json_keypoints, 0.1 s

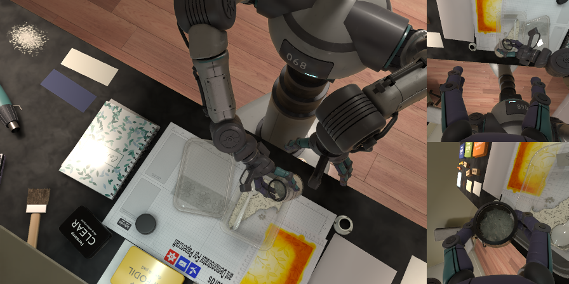R 354 87 877, 9 80 -59, 36 -58 -73, 44, tips 0 -30 96, 8 24 97, -8 26 97. L 342 110 1071, 0 0 -100, 0 -100 0, 83, tips 0 50 96, 8 -49 97, -8 -49 97. Camera 598 76 1718, -29 -18 -94, -51 86 0
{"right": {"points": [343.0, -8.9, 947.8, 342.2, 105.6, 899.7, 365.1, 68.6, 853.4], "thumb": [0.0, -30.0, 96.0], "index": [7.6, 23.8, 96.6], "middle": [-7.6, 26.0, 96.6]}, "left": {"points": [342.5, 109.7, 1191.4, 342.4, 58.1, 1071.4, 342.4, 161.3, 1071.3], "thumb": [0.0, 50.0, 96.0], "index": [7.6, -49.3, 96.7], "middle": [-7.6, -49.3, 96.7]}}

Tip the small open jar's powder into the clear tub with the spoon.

{"right": {"points": [332.4, -6.4, 941.3, 330.8, 105.4, 891.4, 345.7, 78.3, 853.9], "thumb": [0.0, -10.3, 92.2], "index": [7.6, 8.9, 93.3], "middle": [-7.6, 9.3, 93.3]}, "left": {"points": [342.4, 109.5, 1191.4, 342.4, 57.9, 1071.4, 342.4, 161.1, 1071.4]}}
